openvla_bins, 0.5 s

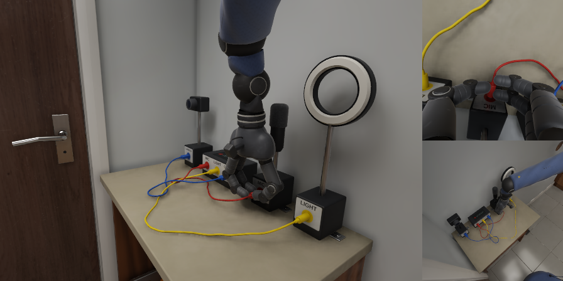R 98 135 590, 6 95 31, -68 -19 71, 4, tips 0 -15 158, 15 11 159, -15 11 160. Base. Camera 304, 2 -97 -23

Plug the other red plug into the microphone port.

136 127 133 128 128 128 0 128 128 128 128 128 128 128 128 128 128 128 128
